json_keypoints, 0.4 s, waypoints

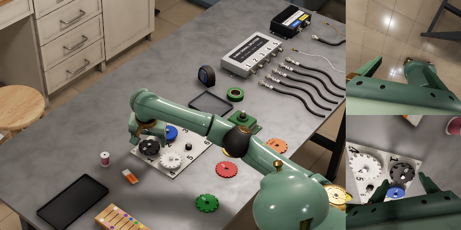R 761 -310 848, 9 -24 -97, 94 34 1, 80. L 421 332 782, 0 0 -100, 0 -100 0, 110. Camera 58 810 2121, 36 -66 -66, -87 -50 2
{"right": {"points": [750.3, -280.7, 963.7, 714.7, -326.7, 847.6, 808.3, -292.6, 848.1]}, "left": {"points": [420.6, 332.4, 901.6, 420.6, 267.3, 781.7, 420.7, 397.3, 781.6]}}

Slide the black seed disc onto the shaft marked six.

{"right": {"points": [749.2, -280.8, 944.7, 714.3, -327.4, 828.5, 808.1, -294.0, 829.7]}, "left": {"points": [420.7, 332.5, 901.4, 420.7, 267.4, 781.5, 420.8, 397.4, 781.4]}}
